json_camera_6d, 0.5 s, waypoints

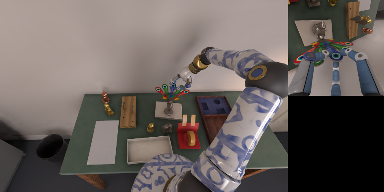R 174 -62 826, -48 48 74, -66 -75 6, 23, tips 0 -20 147, 17 10 146, -17 10 146. Base. Head -2 50. Camera 826, 0 -64 -76
{"arm": {"position": [0.174, -0.062, 0.826], "rotation": [-0.582, 0.456, -0.674, -0.659, -0.749, 0.063], "gripper": 0.023, "thumb": [0.000, -0.020, 0.147], "index": [0.017, 0.010, 0.146], "middle": [-0.017, 0.010, 0.146]}, "base": [0.000, 0.000, 0.000], "head": [-0.029, 0.870]}

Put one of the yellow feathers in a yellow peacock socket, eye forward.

{"arm": {"position": [0.169, -0.070, 0.772], "rotation": [-0.663, 0.431, -0.612, -0.601, -0.794, 0.092], "gripper": 0.023, "thumb": [0.000, -0.019, 0.146], "index": [0.017, 0.010, 0.146], "middle": [-0.018, 0.010, 0.146]}, "base": [0.000, 0.000, 0.000], "head": [-0.029, 0.870]}
